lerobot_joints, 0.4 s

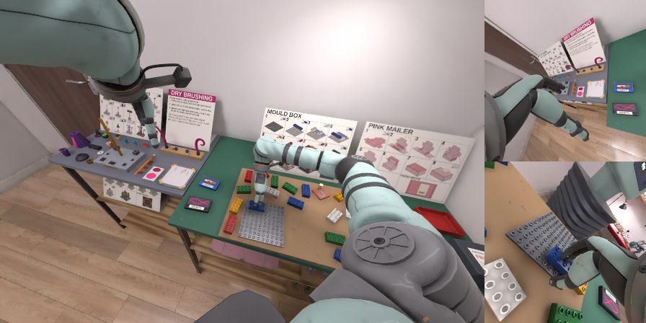R joints 45 66 -49 86 146 -114 -76, 400 -328 51, 0 0 -100, -74 68 0, 41, tips 12 12 105, 18 65 106, 3 65 105. L joints 134 38 -91 94 120 -91 112, 475 -43 399, 0 0 -100, -100 0 0, 81, tips 13 10 103, 18 -89 104, 3 -90 105. Torso joints 261. Base. Camera 124 -47 594, 61 -41 -67, -52 -85 6
{"right_j1.pos": 45.1, "right_j2.pos": 65.8, "right_j3.pos": -49.0, "right_j4.pos": 85.9, "right_j5.pos": 146.3, "right_j6.pos": -113.9, "right_j7.pos": -76.1, "right_grip.pos": 50, "right_thumb_x.pos": 12.4, "right_thumb_y.pos": 12.1, "right_thumb_z.pos": 104.7, "right_index_x.pos": 17.9, "right_index_y.pos": 65.2, "right_index_z.pos": 105.7, "right_middle_x.pos": 3.3, "right_middle_y.pos": 65.5, "right_middle_z.pos": 105.1, "left_j1.pos": 133.5, "left_j2.pos": 37.7, "left_j3.pos": -91.3, "left_j4.pos": 94.4, "left_j5.pos": 119.5, "left_j6.pos": -91.2, "left_j7.pos": 112.5, "left_grip.pos": 100, "left_thumb_x.pos": 12.7, "left_thumb_y.pos": 10.3, "left_thumb_z.pos": 103.3, "left_index_x.pos": 17.8, "left_index_y.pos": -89.0, "left_index_z.pos": 104.3, "left_middle_x.pos": 3.5, "left_middle_y.pos": -89.5, "left_middle_z.pos": 105.3, "t1.pos": 260.9, "forward.pos": 0.0, "left.pos": 0.0, "turn_left.pos": 0.0}

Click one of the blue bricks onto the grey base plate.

{"right_j1.pos": 44.2, "right_j2.pos": 63.1, "right_j3.pos": -49.3, "right_j4.pos": 82.5, "right_j5.pos": 143.9, "right_j6.pos": -113.4, "right_j7.pos": -78.3, "right_grip.pos": 51, "right_thumb_x.pos": 12.5, "right_thumb_y.pos": 12.2, "right_thumb_z.pos": 104.7, "right_index_x.pos": 17.9, "right_index_y.pos": 66.1, "right_index_z.pos": 105.8, "right_middle_x.pos": 3.4, "right_middle_y.pos": 65.5, "right_middle_z.pos": 105.3, "left_j1.pos": 133.2, "left_j2.pos": 37.1, "left_j3.pos": -91.3, "left_j4.pos": 93.4, "left_j5.pos": 119.5, "left_j6.pos": -91.3, "left_j7.pos": 111.9, "left_grip.pos": 100, "left_thumb_x.pos": 12.7, "left_thumb_y.pos": 10.3, "left_thumb_z.pos": 103.3, "left_index_x.pos": 17.8, "left_index_y.pos": -89.0, "left_index_z.pos": 104.3, "left_middle_x.pos": 3.5, "left_middle_y.pos": -89.5, "left_middle_z.pos": 105.3, "t1.pos": 260.5, "forward.pos": 0.0, "left.pos": 0.0, "turn_left.pos": 0.0}
